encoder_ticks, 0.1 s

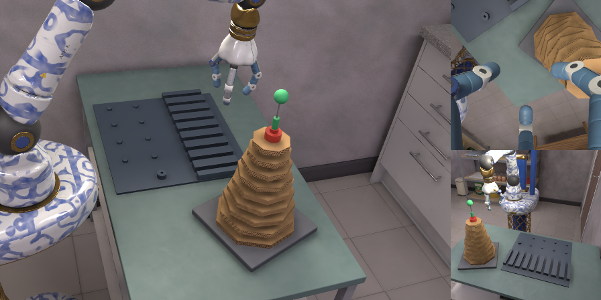R joints -14 28 -19 75 10 82 59, 556 13 387, -5 2 -100, 43 -90 -4, 66, tips 0 -41 147, 35 20 147, -36 21 147. Torso joints 580. Base. Camera 43 -947 1091, 37 68 -63, 91 -39 11
1894,2361,1830,2897,2161,2982,2719,66,0,-41,147,35,20,147,-36,21,147,580,0,0,2048

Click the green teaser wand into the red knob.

1853,2279,1830,3019,2139,2943,2748,66,0,-41,147,36,20,147,-35,21,147,580,0,0,2048
